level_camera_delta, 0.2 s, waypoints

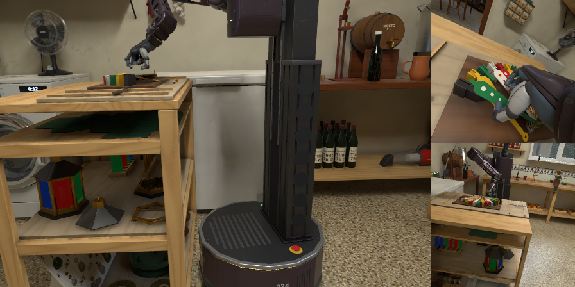R -296 40 1200, -15 98 -16, -91 -8 41, 24, tips 14 14 90, 14 65 91, 5 36 63, -8 34 55, -18 33 50. Base. Camera 944, -1 27 96, 100 2 0

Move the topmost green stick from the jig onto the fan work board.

R500504500500500500499t500502500i500498500m500500499r500501500l500500500 B500500500
